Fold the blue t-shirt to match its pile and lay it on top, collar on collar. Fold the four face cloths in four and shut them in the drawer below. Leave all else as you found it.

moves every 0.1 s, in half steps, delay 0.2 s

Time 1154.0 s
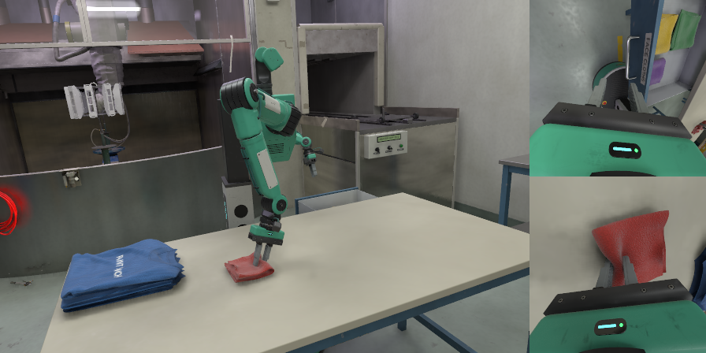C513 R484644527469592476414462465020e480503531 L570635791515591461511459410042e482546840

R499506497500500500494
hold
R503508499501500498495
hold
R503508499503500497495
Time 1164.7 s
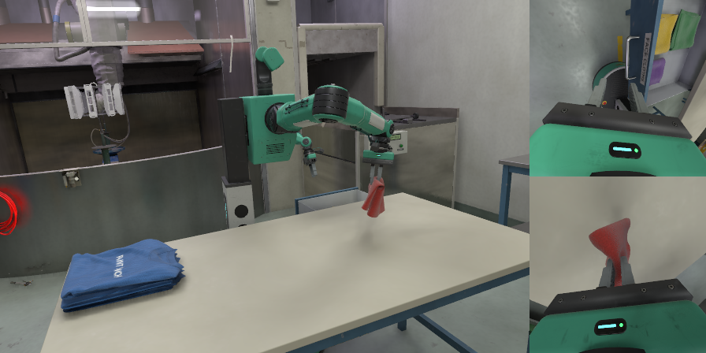C513 R600598587487599494405489531012e546520524 L570635791515591461511459410042e482546840

R489512513500502500500e500564500
R488514519500504500500e506554502
R491514524e509550504
R491516529e518548509
R492518533e522546510
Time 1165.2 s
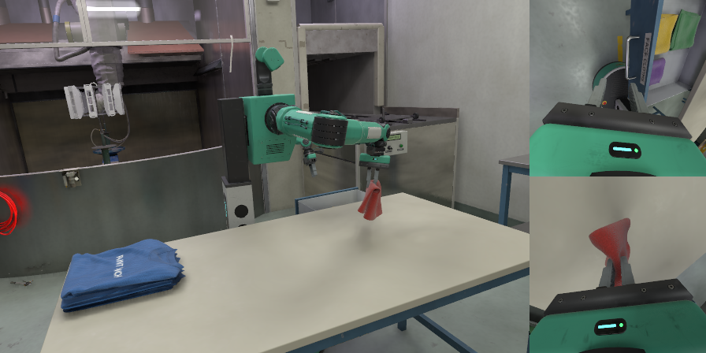C513 R598602591487599494406489533012e546536523 L570635791515591461511459410042e482546840

R491516540500498500500e527544512
R492514544500496500500e534542517
R492512548500496500500e539542521
R495512554502494501500e545534523
R494510555502490501500e550530527
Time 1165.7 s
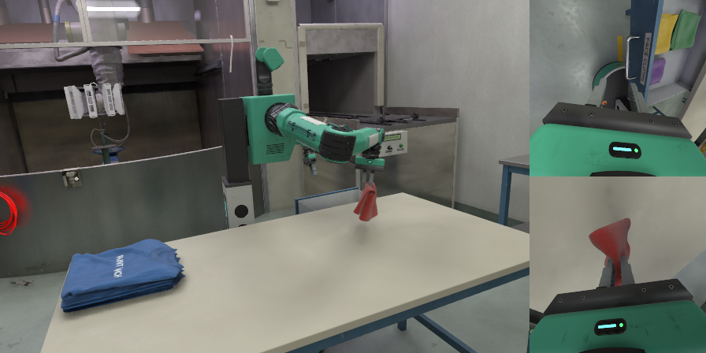C513 R596606603487599494405489531012e554547527 L570635791515591461511459410042e482546840

R495506558500488500500e555524529
R494504560500488500500e559520535
R496500561500486500500e561514536
R495498558500482500500e562506539
R493496557501482498500e562498540
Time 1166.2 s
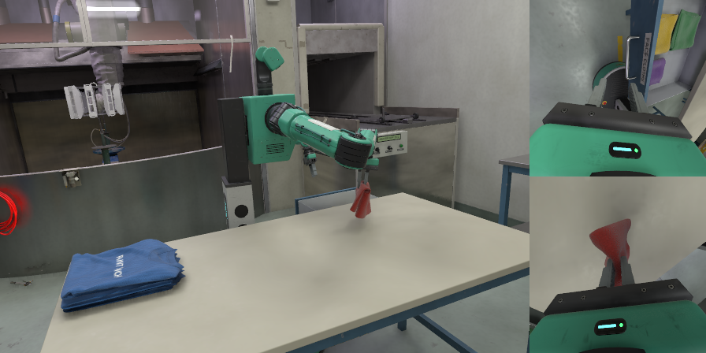C513 R596608619487599492403489520012e569553536 L570635791515591461511459410042e482546840

R494494555503482499500e559490542
R493492553502480501500e558486543
R494490549500478500500e558478543
R494490545500478500500e554476544
R496488539502480501500e545470539
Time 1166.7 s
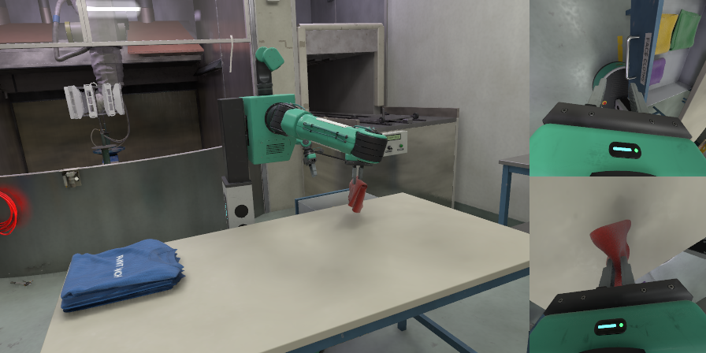C513 R594607634489599490401489502012e585550547 L570635791515591461511459410042e482546840

R495488535502480501500e542464537
R496488528500480500500e539460534
R497488525500482500500e534460534
R499488519502484501500e525460529
R499488515500484500500e522460521
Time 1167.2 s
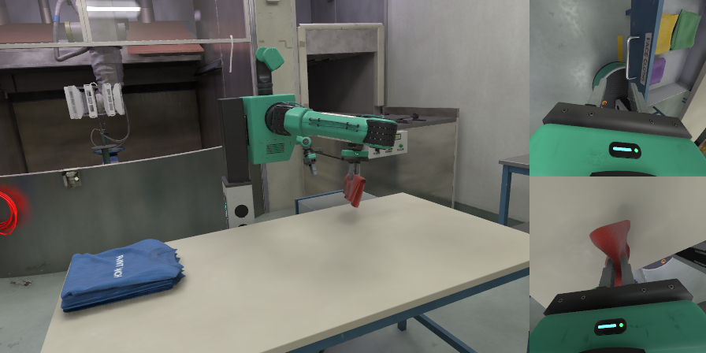C513 R594604643491599488402489484012e596540557 L570635791515591461511459410042e482546840

R500490511500486500500e518462520
R502490507500486500500e514462514
R503490503502488501500e508464512 Le504502500
R504488501501490498500e506464507
R503490499501490498500e505470510
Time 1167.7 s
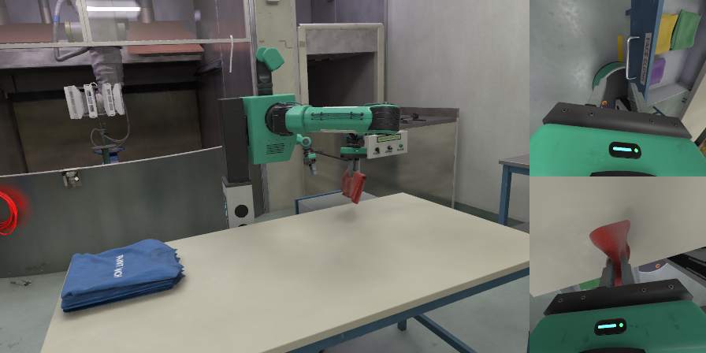C513 R594602646492599487405489472012e600530561 L570635791515591461511459410042e482546840

R503490499500492500500e503476503
R503492497500494500500e501480503
R503494497500494500500e501484503
R501494496e500486500
Re501488503
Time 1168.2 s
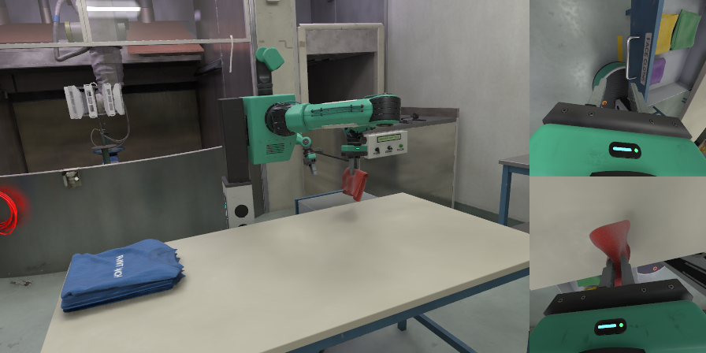C513 R596600646494599487407489465012e601523563 L570635791515591461511459410042e482546840

R499498497500498500500
R501498498
hold
hold
hold
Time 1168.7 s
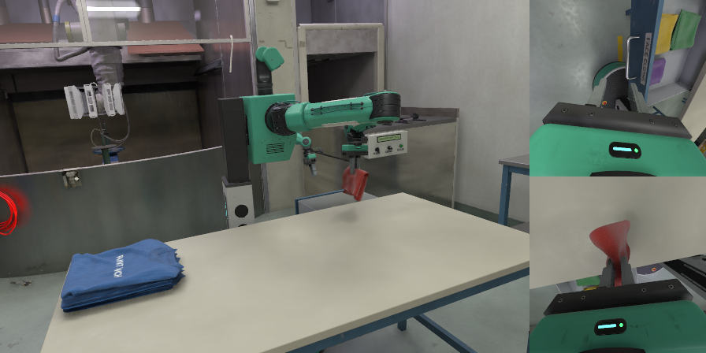C513 R596599646494599486407489464012e601522563 L570635791515591461511459410042e482546840

hold
hold
hold
hold
hold
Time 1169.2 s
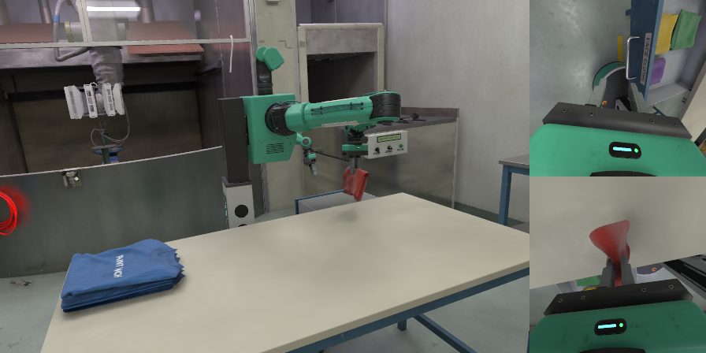C513 R596599646494599486407489464012e601522563 L570635791515591461511459410042e482546840

hold
hold
hold
hold
hold
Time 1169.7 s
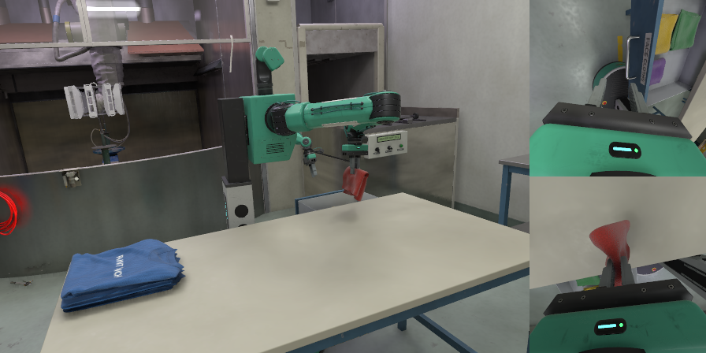C513 R596599646494599486407489464012e601522563 L570635791515591461511459410042e482546840

R495498507
R492498514
R488500525
R484502537
R480504548501500498500
R478506554
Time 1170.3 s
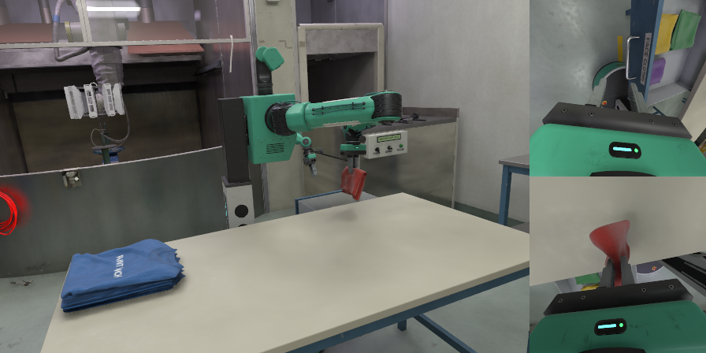C513 R594599652494599486407489464012e605522569 L570635791515591461511459410042e482546840

R474508557e533504566
R474508557503498499500e529504571
R475510555e526508567
R476514553501500498500
R474518552501500498500
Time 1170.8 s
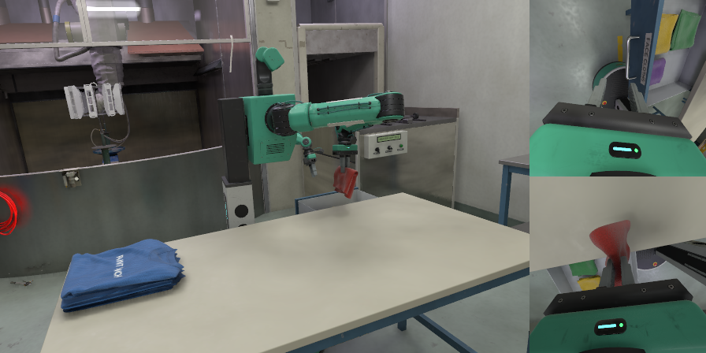C513 R588602667495599487407491464012e613524587 L570635791515591461511459410042e482546840

R474518552
R476520551503500499500
R475524550
R476530547
R475534544501498498500
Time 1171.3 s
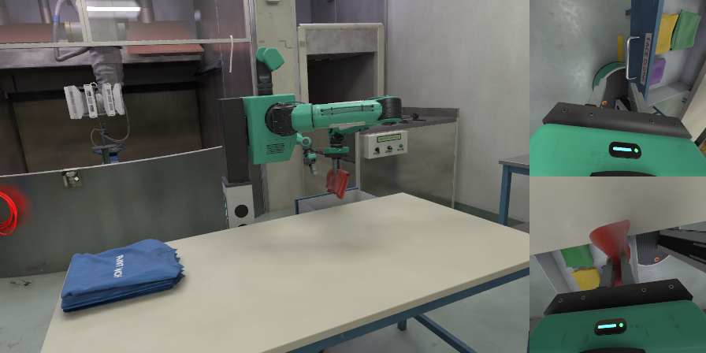C513 R581608682496599487407491464012e618529606 L570635791515591461511459410042e482546840

R478540536501500496500
R479548528e501528549
R482554514501500503500
R482556502500498506500
R484558492499498508500
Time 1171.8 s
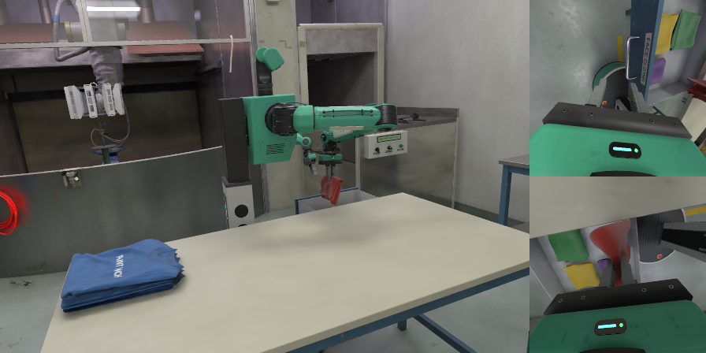C513 R576620691496599487407492464012e618538619 L570635791515591461511459410042e481546840

R482560491497500507500
R484560492497500507500
R484558492496500509500
R488558487495500513500
R494558483494500515500
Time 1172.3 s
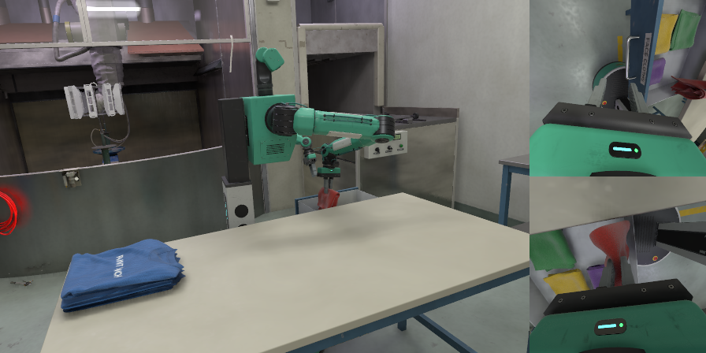C513 R572637690489598484408483465012e617550620 L570635791515591461511459410042e481546840

R499558480496500518500
R504556484495500519500
R517550494494500517504
R531544503494500517500
R537540510494500517500
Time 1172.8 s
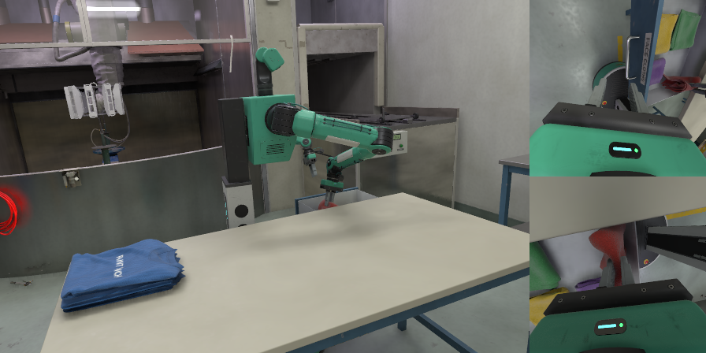C513 R573652686473594479412467466012e614561618 L570635791515591461511459410042e481546840

R540538513494500517500
R539536515494498515500
R539536515494500515500
R540536513494500515500
R542536514494500515500
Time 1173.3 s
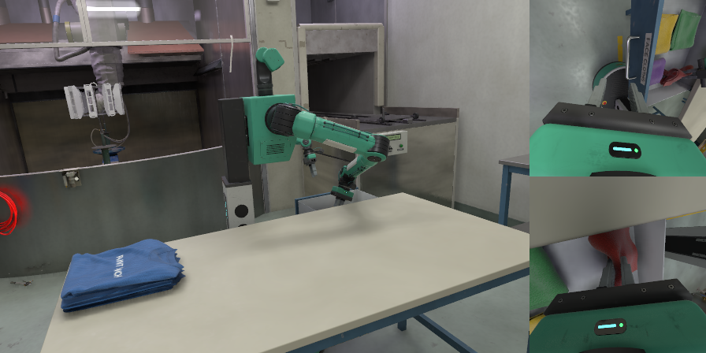C513 R584663690459587473418452468012e611569624 L570635791515591461511459410042e481546840

R537532514496500511500
R530526511496500509500
R521518506498500506500
R514512503499500504500
hold
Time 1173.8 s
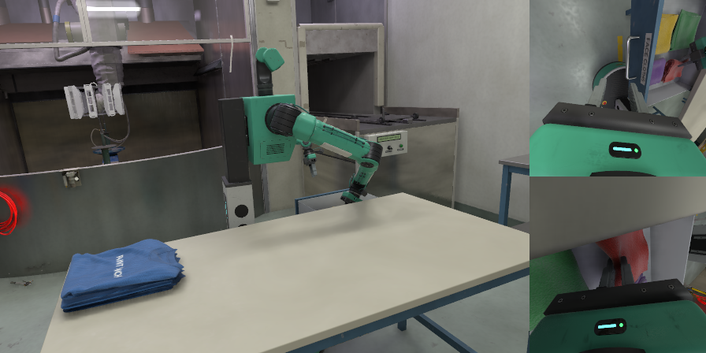C513 R593671694450581470424442471012e607576633 L570635791515591461511459410042e481546840

hold
R498498499
hold
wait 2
R499498497500500500530
hold
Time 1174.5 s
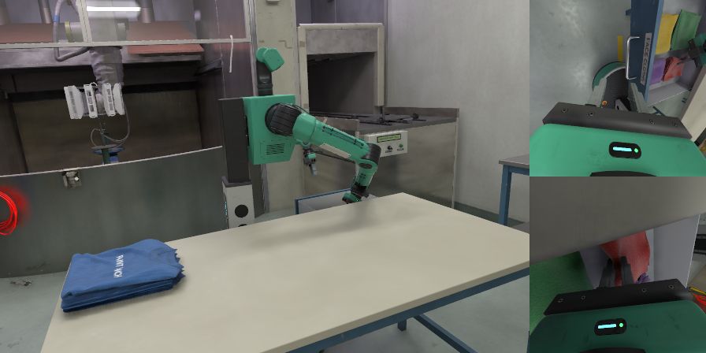C513 R594672694450581469424442471012e606577634 L570635791515591461511459410042e481546840

hold
hold
hold
hold
hold
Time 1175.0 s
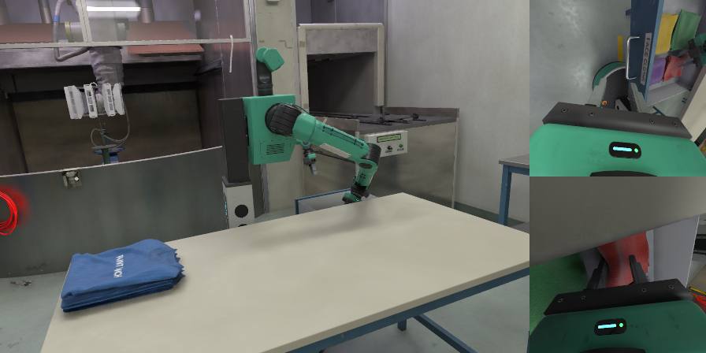C513 R594672694450581469424442471042e606577634 L570635791515591461511459410042e481546840

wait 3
R506494502
R513488505
R521478506501500496500
R525470507502500494500
R524458509505500493500
R520446510507502488500
R515440510511502483500e524448477
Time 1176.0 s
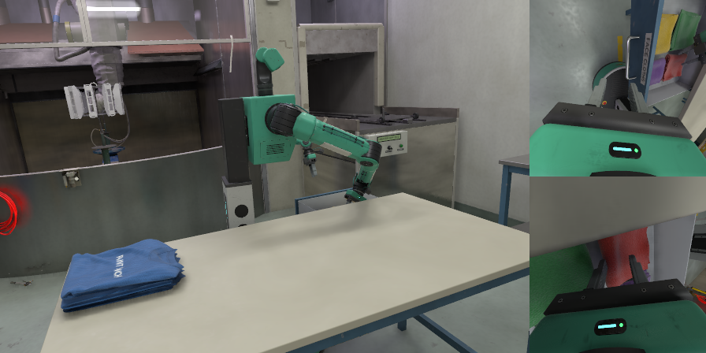C513 R599667696452582470423444470042e609572634 L570635791515591461511459410042e481546840

R508438512512502481500
R504438512512502481500
R500438511512502481500
R496436509512502481500
R495436509512500481500
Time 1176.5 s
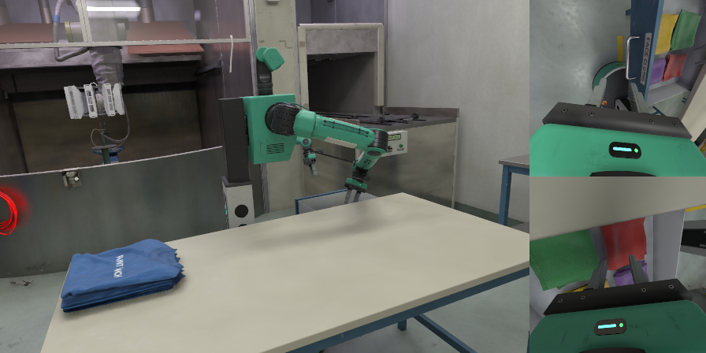C513 R602651700466592479414461467042e615558626 L570635791515591461511459410042e481546840

R493438508512500481500
R491438507513502482500
R489438507513502482500
R487440506512500481500
R485446505508500484500
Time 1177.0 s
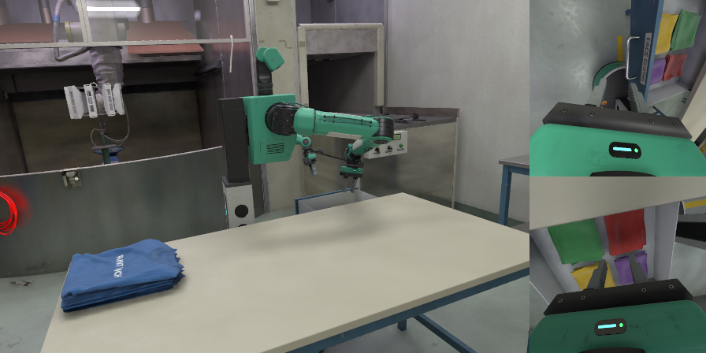C513 R601634702483598491408481465042e618545620 L570635791515591461511459410042e482546840

R485454505508500486500
R489468502506502489500e503472499
R491478501504502495500
R496488499503500499500
hold
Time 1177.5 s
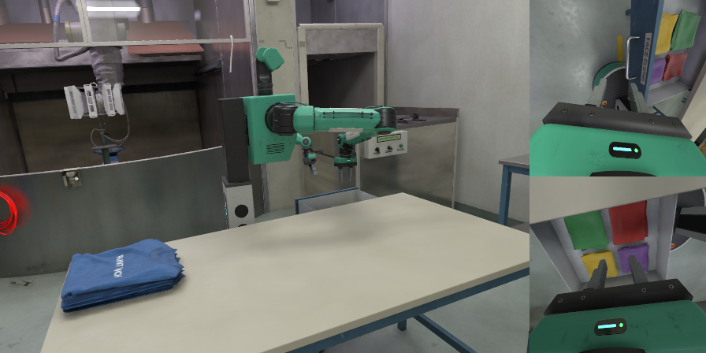C513 R598622704496600498407496464042e618537619 L570635791515591461511459410042e482546840

hold
hold
hold
R496498499
hold
hold
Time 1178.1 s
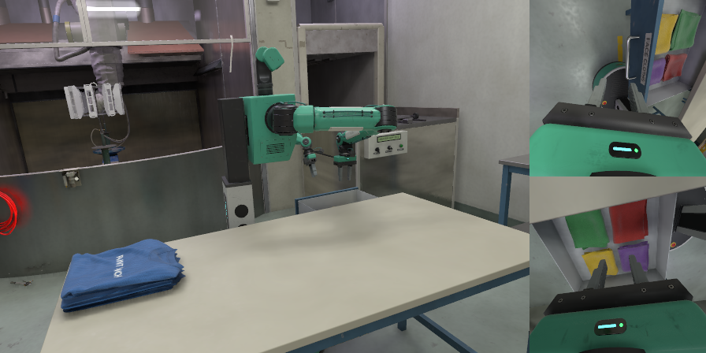C513 R597621704496600499407496464042e618537618 L570635791515591461511459410042e482546840

hold
R499496491501500498500 L499502497498500499494
R501494481 L499508497496498500500
R505492470500502500500 L500516496492496499500
R509490460 L501522492488496498500
R508488450500502500500 L502528490485496499500
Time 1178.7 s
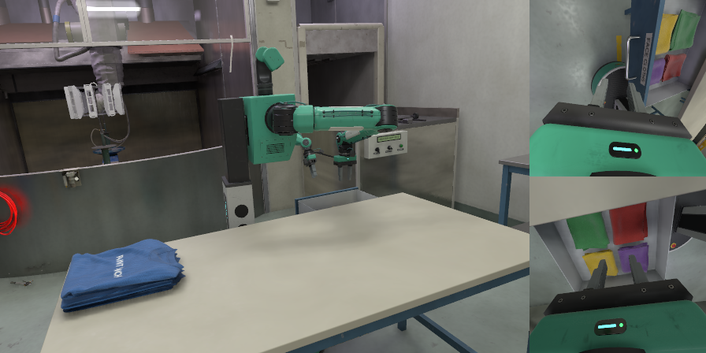C513 R598621701497600499407497465042e618536615 L570637791516589458512456411036e482547840

R509488442501504498500 L501532487484494498500
R511486438 L503532486484494498497
R513486438500504500500 L504532484484494498500
R512486440500504500500 L504532482482494497500
R512486440 L505532481482494497500
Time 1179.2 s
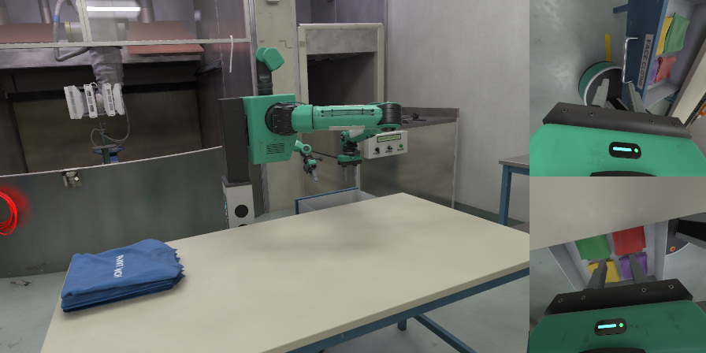C513 R601617686498600499406498467042e617533599 L571646788519582445516443420033e483553839

R512486440501502498500e484484440 L506528479484494498500
R513486438499504497500e482478440 L507528477484496498500
R511484438498504499500 L507528477484494498500
R512486440500504500500 L507528475484494498500
R512486440 L508526473484494498500
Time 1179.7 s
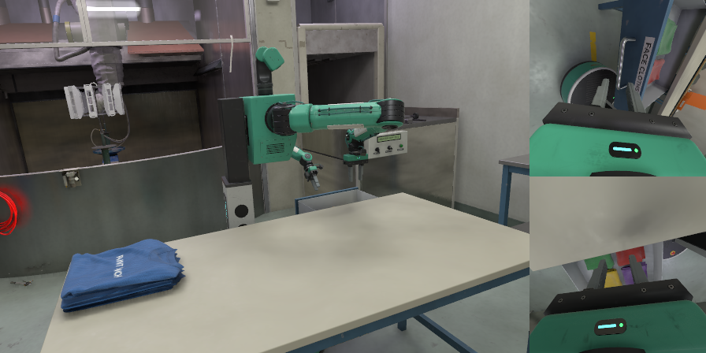C513 R605614670499600499405499470042e612529582 L573655783524571434518430431033e485563836

R513486438500504500500 L508526473482494497500e512540485
R510486440 L508526473482494497500
R512486440501504498500 L510526474484494498500
R512486440 L509526469
R510486440500502500500e463490450 L512526464
